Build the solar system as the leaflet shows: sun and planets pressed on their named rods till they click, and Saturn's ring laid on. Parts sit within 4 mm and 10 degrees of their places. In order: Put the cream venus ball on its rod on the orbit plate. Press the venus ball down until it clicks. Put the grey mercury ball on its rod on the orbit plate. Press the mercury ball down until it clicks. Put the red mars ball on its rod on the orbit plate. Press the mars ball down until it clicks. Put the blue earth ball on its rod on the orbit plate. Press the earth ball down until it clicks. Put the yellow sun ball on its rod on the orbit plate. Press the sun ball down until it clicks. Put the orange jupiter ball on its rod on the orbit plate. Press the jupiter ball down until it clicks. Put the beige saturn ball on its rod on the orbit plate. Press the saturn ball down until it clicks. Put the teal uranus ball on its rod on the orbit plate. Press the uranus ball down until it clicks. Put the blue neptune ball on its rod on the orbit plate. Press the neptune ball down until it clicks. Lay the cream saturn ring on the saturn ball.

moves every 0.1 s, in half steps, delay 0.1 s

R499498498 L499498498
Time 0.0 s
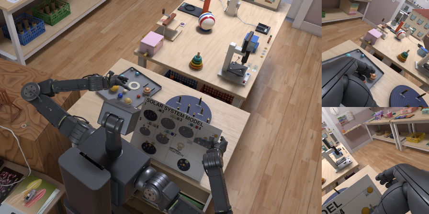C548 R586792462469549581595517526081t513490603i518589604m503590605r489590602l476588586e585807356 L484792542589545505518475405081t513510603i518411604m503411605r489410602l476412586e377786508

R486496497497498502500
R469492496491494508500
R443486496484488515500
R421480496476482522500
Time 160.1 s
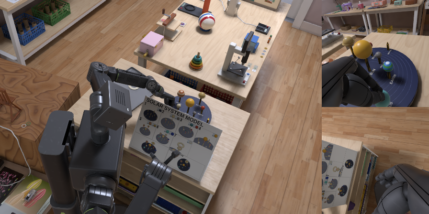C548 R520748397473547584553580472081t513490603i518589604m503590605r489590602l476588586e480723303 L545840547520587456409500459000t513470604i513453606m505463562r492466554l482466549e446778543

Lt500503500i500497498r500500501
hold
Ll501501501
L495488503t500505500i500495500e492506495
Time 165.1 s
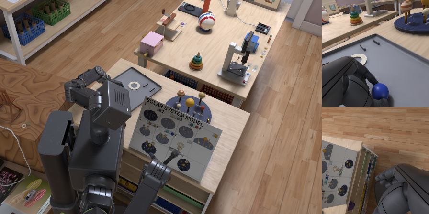C548 R519748397473547584553580472081t513490603i518589604m503590605r489590602l476588586e480723303 L471856584531587462422500437015t513479604i513442605m506463560r492466553l482467548e421791522

Lm500500497r500500498l501500498
Lr500500498
Lt501490498m500500497r500500498l500500498
hold
Lm500500498r500500498l500500498
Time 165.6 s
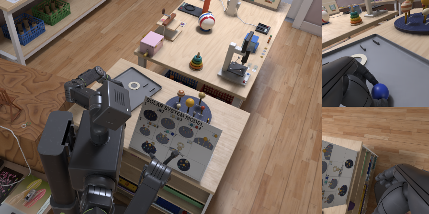C548 R519748397473547584553580472081t513490603i518589604m503590605r489590602l476588586e480723303 L471856584531587462422500437014t513479604i513442605m506463555r492467550l482467545e421791522

Lm500500498r500500498
hold
L502502499
Lt500490498m500499499r500499499l500499499
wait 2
L500498500
L502492499r499499499l500499499
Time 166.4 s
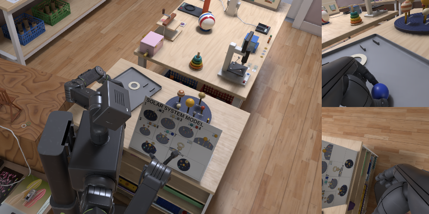C548 R519748397473547584553580472081t513490603i518589604m503590605r489590602l476588586e480723303 L471856584531587462422500437015t513479604i513442605m506462553r492466548l482466544e421791522

L508478502
L520462506
L550444515
L581432527
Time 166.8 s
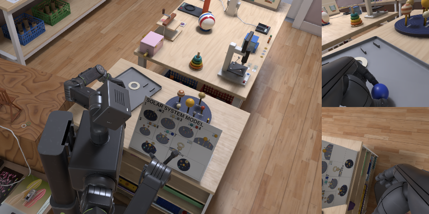C548 R519748397473547584553580472081t513490603i518589604m503590605r489590602l476588586e480723303 L474851585531588462422500437015t512479604i512442605m506462553r491465547l482465543e420788523

L611428536500504500500r500499499
L626430541500506500500
L635434544500508500500
L638438545500510500500e590470571
